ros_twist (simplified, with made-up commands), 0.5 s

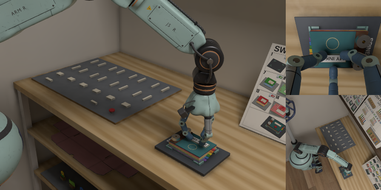R 418 -447 56, 0 0 -100, 50 87 0, 30, tips 0 -23 146, 20 12 146, -20 12 146. Base. Camera -264 -878 580, 64 62 -44, 70 -71 2

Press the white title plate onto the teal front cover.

twist: {linear: {x: 0.003, y: -0.001, z: 0.000}, angular: {x: -0.02, y: 0.01, z: 0.00}}
gripper: {position: 0.014}
thumb: {thumb_x: 0.000, thumb_y: 0.014, thumb_z: 0.000}
index: {index_x: -0.010, index_y: -0.005, index_z: 0.000}
middle: {middle_x: 0.010, middle_y: -0.007, middle_z: 0.000}
cmd_vel: {linear: {x: 0.000, y: 0.000}, angular: {z: 0.000}}
